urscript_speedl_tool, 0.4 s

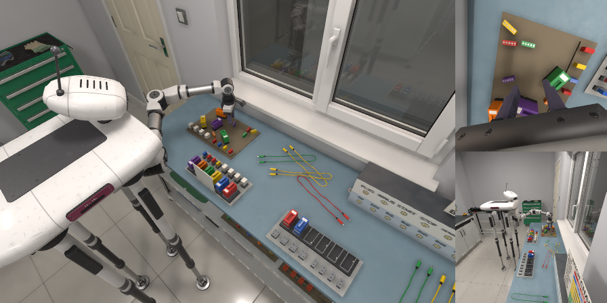R -82 995 1132, 1 100 0, -25 0 -97, 44. Base. Camera 1127, -8 75 66, 99 10 0

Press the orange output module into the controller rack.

speedl(in_tool([-0.177, -0.220, 0.049, 0.00, 0.01, 0.43]), a=5)
rq_move(154)
set_base([0.000, 0.000, 0.000])
